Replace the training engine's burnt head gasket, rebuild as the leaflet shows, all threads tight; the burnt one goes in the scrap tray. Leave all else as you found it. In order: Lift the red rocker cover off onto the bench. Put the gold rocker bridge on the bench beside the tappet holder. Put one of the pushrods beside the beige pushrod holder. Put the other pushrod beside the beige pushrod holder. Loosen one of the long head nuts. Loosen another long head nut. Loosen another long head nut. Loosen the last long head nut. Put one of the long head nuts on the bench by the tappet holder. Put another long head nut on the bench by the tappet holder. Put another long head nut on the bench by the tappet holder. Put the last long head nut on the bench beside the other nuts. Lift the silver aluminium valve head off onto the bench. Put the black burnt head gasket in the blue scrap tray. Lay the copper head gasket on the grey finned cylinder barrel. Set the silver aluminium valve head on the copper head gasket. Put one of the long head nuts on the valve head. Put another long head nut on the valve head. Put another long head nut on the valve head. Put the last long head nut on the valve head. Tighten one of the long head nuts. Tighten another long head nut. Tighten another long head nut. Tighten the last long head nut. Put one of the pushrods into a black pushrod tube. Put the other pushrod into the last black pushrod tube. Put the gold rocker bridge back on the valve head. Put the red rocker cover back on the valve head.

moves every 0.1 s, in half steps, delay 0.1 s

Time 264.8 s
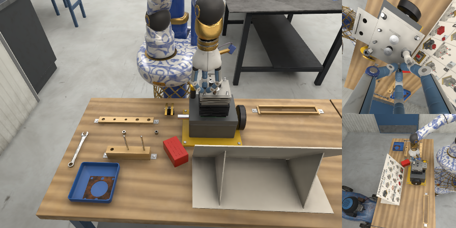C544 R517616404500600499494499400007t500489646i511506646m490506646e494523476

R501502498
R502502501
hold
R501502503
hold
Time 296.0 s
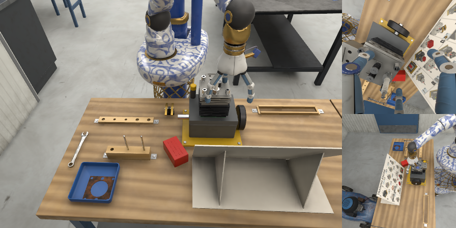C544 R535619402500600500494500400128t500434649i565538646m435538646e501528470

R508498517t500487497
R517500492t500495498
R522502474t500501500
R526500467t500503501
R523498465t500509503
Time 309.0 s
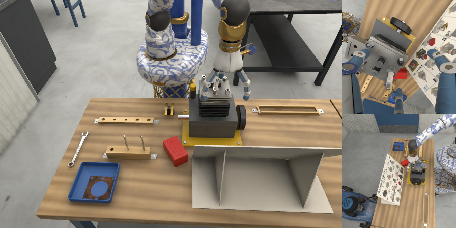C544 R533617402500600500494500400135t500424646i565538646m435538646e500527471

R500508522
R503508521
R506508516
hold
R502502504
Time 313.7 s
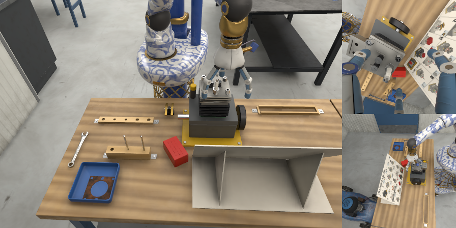C544 R533613399500600500494500400135t500424647i565538646m435538646e499527470

R499480440
R498502448498500499500
R497520465
R499536483
R500542493e513510492
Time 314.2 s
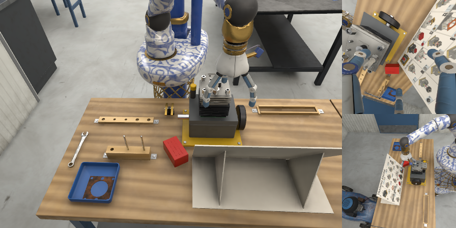C544 R532612387500600500495500400135t500424647i565538646m435538646e501534462

R500536500
R499524502
R497514501
hold
R500500500
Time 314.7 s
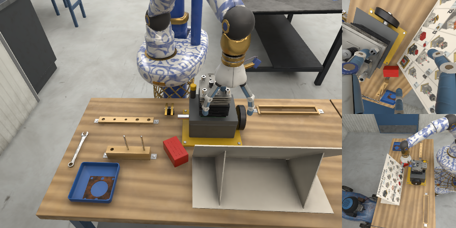C544 R532619387500600500495500400135t500424647i565538646m435538646e503535460

hold
R503498499
R508498496
R517498489
R523500477
R527498465
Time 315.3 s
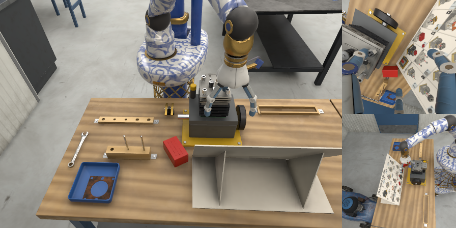C544 R534619386500600500495500400137t500421646i565538646m435538646e504536459

R524498463t500507502
R512500467t500514504
R492502483t500514504
R482498505t500504501
R476498525t500499500
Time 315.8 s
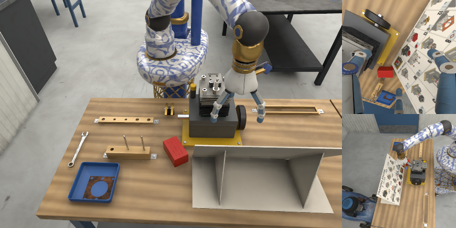C544 R537619380500600500495500400133t500427647i565538646m435538646e507543454

R475498534
R479500536t500494499
R490502534t500488497
R508500517t500485496
R518498495t500491497
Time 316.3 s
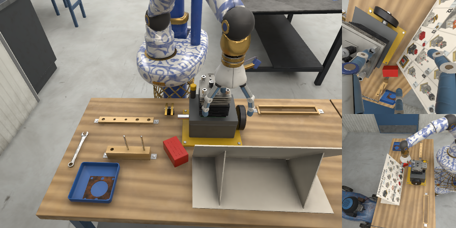C544 R533619387500600499495499400134t500425647i565538646m435538646e503536460

R524500475t500499500
R525500466t500503501
R523500465t500509503
R511500469t500514505
R493502486t500515504
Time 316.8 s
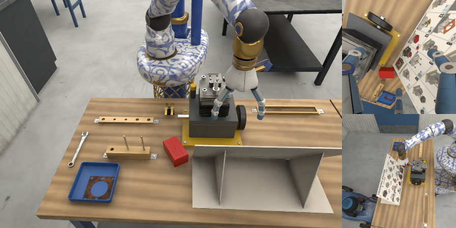C544 R538619380500600500495500400136t500423646i565538646m435538646e507542454

R483500508t500504501
R477498523t500499499
R474498533t500496499
R477500535t500493499
R488500533t500488498
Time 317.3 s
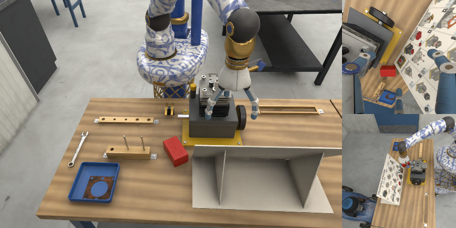C544 R533619383500600499494499400128t500435648i565538646m435538646e504538457

R509500515t500486497
R518498495t500492498
R523500477t500499500
R526500467t500503501
R523500465t500509502
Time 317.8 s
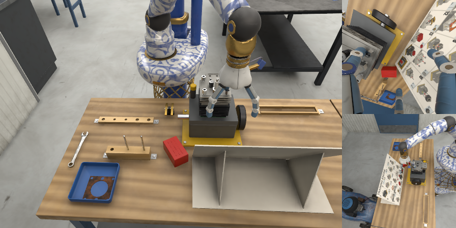C544 R537619384500600500495500400142t500413643i565538646m435538646e505539457

R512500467t500514504
R491502485t500514504
R483500508t500504501
R476498525t500499500
R474498533t500497499
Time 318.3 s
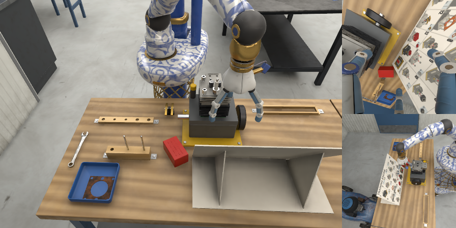C544 R536619381500600500495500400132t500429647i565538646m435538646e506542454

R479500536t500493498
R491500532t500488497
R509500515t500485497
R518500495t500491498
R523500477t500499500
